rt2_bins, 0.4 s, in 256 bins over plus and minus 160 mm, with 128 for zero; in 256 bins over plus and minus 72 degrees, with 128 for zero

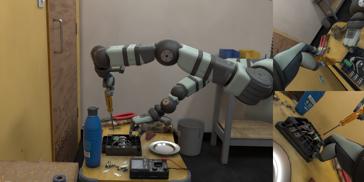R 523 265 31, 22 22 -95, 64 70 32, 6, tips 12 25 104, 13 51 106, 6 38 53, -9 36 46. L 602 339 221, 0 0 -100, -51 86 0, 16, tips 13 -24 104, 19 -51 105, 5 -55 105, -9 -36 47. Camera -260 1230 566, 61 -75 -26, -77 -63 3

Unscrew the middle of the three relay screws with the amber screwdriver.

0 128 128 128 128 128 128 255 128 128 128 128 128 128 128 128 128 128 128 128 101 160 123 128 128 125 250 128 128 128 128 128 128 128 128 128 128 128 128
